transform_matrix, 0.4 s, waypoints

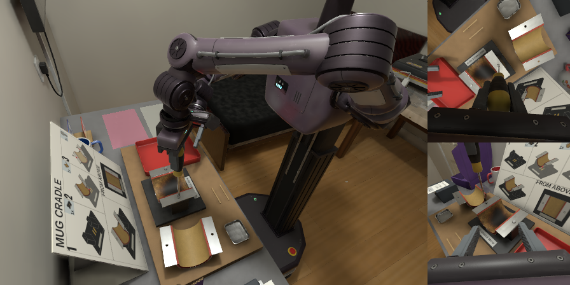R 443 -99 169, 59 66 -46, 74 -67 -1, 70. L 524 60 263, -1 0 -100, 67 75 0, 29. Base. Camera 666 485 735, -37 -64 -67, -90 44 8
right matrix: 0.315 0.745 0.589 0.443 0.340 -0.667 0.662 -0.099 0.886 -0.008 -0.463 0.169; gripper: 0.070
left matrix: -0.745 0.667 -0.005 0.524 0.667 0.745 0.004 0.060 0.007 -0.001 -1.000 0.263; gripper: 0.029
base: 0.000 0.000 0.000

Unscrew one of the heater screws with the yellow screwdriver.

right matrix: 0.315 0.745 0.589 0.443 0.340 -0.668 0.662 -0.100 0.886 -0.008 -0.463 0.169
left matrix: 0.103 0.995 -0.002 0.525 0.995 -0.103 0.000 0.058 0.000 -0.002 -1.000 0.264; gripper: 0.000
